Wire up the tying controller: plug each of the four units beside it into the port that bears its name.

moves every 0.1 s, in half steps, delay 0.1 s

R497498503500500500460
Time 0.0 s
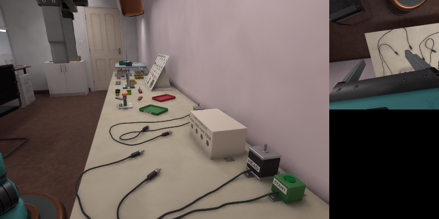C518 R458503336500600500469500595110

R499502504501500499460
R501510504503498497460
R506526508504494493460
R513546512507490487467
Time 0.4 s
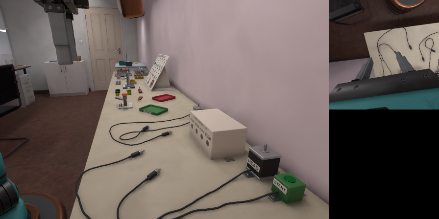C518 R459505336501600501468499595053

R519568521511486483500
R526586525515482478500
R530598529516480474500
R532604531518478473500
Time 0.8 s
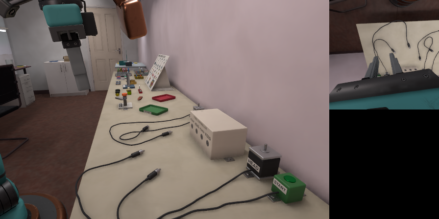C518 R463518340511599509459496591031

R530604532519478471500
R532606531519478471500
R533604532519478471500
R535604533518478473500
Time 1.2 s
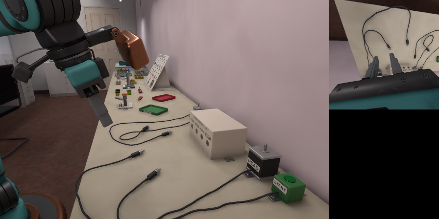C518 R470538345526594523446494584031

R535602536518478473500
R538600539518478473500
R539596543518478473500
R540594544518478473500
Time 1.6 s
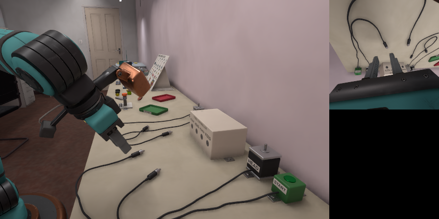C518 R477557352537585538433496574031

R538582545518480476500
R533568540515484478500
R526550531510488484500
R516532521507492490500
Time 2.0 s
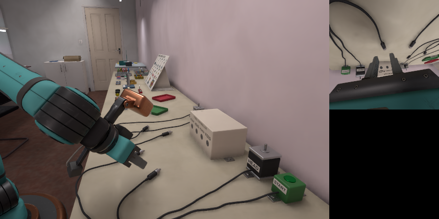C518 R484572359543574551424499566031

R507514513504494493500
hold
R500500503
hold
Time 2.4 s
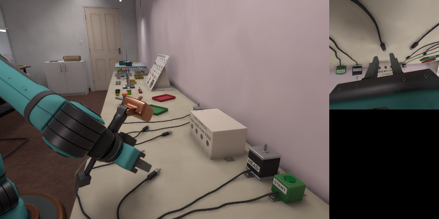C518 R486575361544571554422501563031

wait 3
R496496501
R494494503
hold
hold
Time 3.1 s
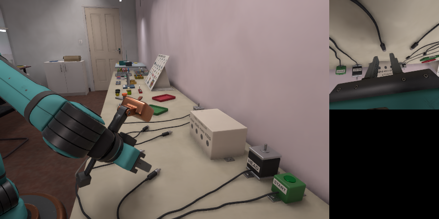C518 R486575362544571554422500563031

hold
R501504504
R506514511
R513532518
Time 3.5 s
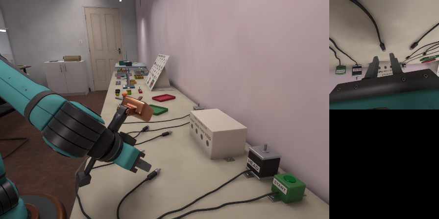C518 R486576362544571554422500563031

R519544524
R519544524
R516536521
R510526518
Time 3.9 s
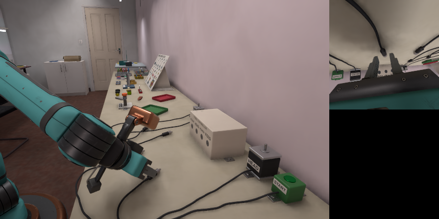C518 R489584366544572554422500563031

R507518515
R503510508
hold
R499498501
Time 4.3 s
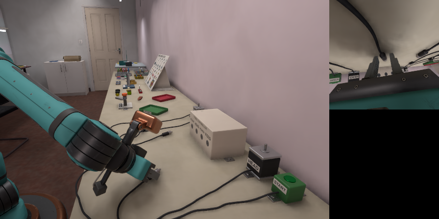C518 R491587368544572554422500563031

hold
hold
R497496500500500500470
hold
hold
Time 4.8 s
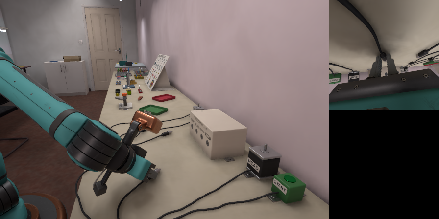C518 R491587368544572554422500563014

R499498501
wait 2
R497488500500502500500
R497476500500506500500
R497456500500512500500
R501438504500518500500
